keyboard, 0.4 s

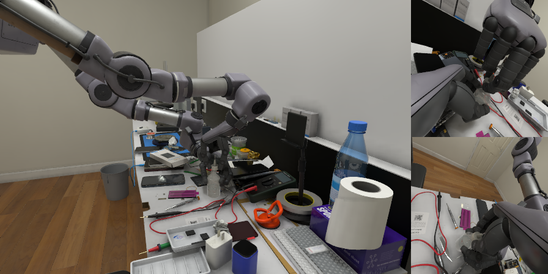R 24 278 664, 1 100 0, -93 1 38, 15, tips 14 29 124, 22 59 125, 5 58 126, -12 43 56, -28 41 51. L 23 330 664, -12 50 -86, -99 1 14, 31, tips 17 -24 124, 22 -69 125, 5 -70 124, -12 -43 56, -28 -40 51. Base. Camera 378, 0 28 96, 100 1 0

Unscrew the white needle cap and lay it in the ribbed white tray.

R> r14 s2 e17 x15 L> d1 r2 x15
